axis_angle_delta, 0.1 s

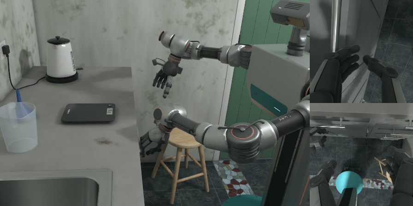R 523 -271 203, 33 -1 -95, -4 -100 0, 110, tips 0 -65 145, 23 63 147, 0 63 147, -23 62 147. L 644 -68 -3, 43 -25 -87, -89 4 -46, 7, tips 0 13 145, 23 -12 147, 0 -12 147, -23 -11 147. Base. Camera 920 964 736, -26 -87 -42, -96 26 4

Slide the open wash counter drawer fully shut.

right position: 0.1 0.0 0.0; rotation: 0.14 -0.93 0.33 0.1; gripper: 11.0; thumb: 0.0 0.0 0.0; index: 0.0 0.0 0.0; middle: 0.0 0.0 -0.1; ring: 0.0 0.0 0.0
left position: 1.3 -0.2 0.0; rotation: -0.58 0.09 0.81 0.2; gripper: 0.7; thumb: 0.0 0.0 0.0; index: 0.0 -0.3 0.1; middle: 0.0 0.0 0.0; ring: 0.0 0.0 0.0
base: 0.0 0.0 0.0
